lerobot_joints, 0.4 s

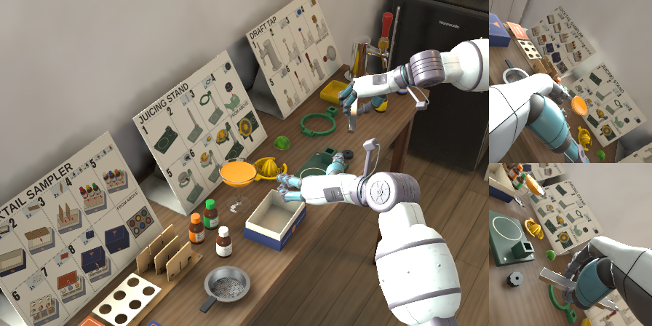R joints 10 66 -11 122 25 -49 22, 620 -430 127, 37 -27 -89, 90 33 28, 15, tips 22 40 153, 33 75 154, 9 75 154. L joints 35 35 -35 129 18 -66 124, 643 24 240, 41 -84 -35, -80 -52 31, 119, tips 21 13 152, 30 -130 154, 6 -130 154. Torso joints 554. Base. Camera 423 1129 1163, 26 -74 -63, -95 -33 0
{"right_j1.pos": 10.1, "right_j2.pos": 65.5, "right_j3.pos": -10.6, "right_j4.pos": 122.1, "right_j5.pos": 24.9, "right_j6.pos": -49.2, "right_j7.pos": 22.4, "right_grip.pos": 13, "right_thumb_x.pos": 22.3, "right_thumb_y.pos": 39.5, "right_thumb_z.pos": 152.8, "right_index_x.pos": 33.4, "right_index_y.pos": 74.6, "right_index_z.pos": 154.5, "right_middle_x.pos": 9.3, "right_middle_y.pos": 75.0, "right_middle_z.pos": 154.1, "left_j1.pos": 35.3, "left_j2.pos": 34.8, "left_j3.pos": -35.0, "left_j4.pos": 129.1, "left_j5.pos": 18.2, "left_j6.pos": -66.4, "left_j7.pos": 123.6, "left_grip.pos": 100, "left_thumb_x.pos": 21.4, "left_thumb_y.pos": 13.5, "left_thumb_z.pos": 151.9, "left_index_x.pos": 29.9, "left_index_y.pos": -129.6, "left_index_z.pos": 153.6, "left_middle_x.pos": 5.8, "left_middle_y.pos": -130.1, "left_middle_z.pos": 154.5, "t1.pos": 553.7, "forward.pos": 0.0, "left.pos": 0.0, "turn_left.pos": 0.0}

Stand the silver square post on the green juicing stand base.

{"right_j1.pos": 10.5, "right_j2.pos": 65.0, "right_j3.pos": -14.2, "right_j4.pos": 125.3, "right_j5.pos": 13.4, "right_j6.pos": -44.2, "right_j7.pos": 14.7, "right_grip.pos": 0, "right_thumb_x.pos": 23.3, "right_thumb_y.pos": 56.5, "right_thumb_z.pos": 147.8, "right_index_x.pos": 32.3, "right_index_y.pos": 65.5, "right_index_z.pos": 151.5, "right_middle_x.pos": 8.4, "right_middle_y.pos": 67.0, "right_middle_z.pos": 151.1, "left_j1.pos": 35.2, "left_j2.pos": 34.8, "left_j3.pos": -35.0, "left_j4.pos": 129.1, "left_j5.pos": 18.2, "left_j6.pos": -66.4, "left_j7.pos": 123.6, "left_grip.pos": 100, "left_thumb_x.pos": 21.3, "left_thumb_y.pos": 13.5, "left_thumb_z.pos": 151.9, "left_index_x.pos": 29.9, "left_index_y.pos": -129.5, "left_index_z.pos": 153.6, "left_middle_x.pos": 5.8, "left_middle_y.pos": -130.0, "left_middle_z.pos": 154.5, "t1.pos": 553.8, "forward.pos": -0.1, "left.pos": 0.0, "turn_left.pos": 0.0}
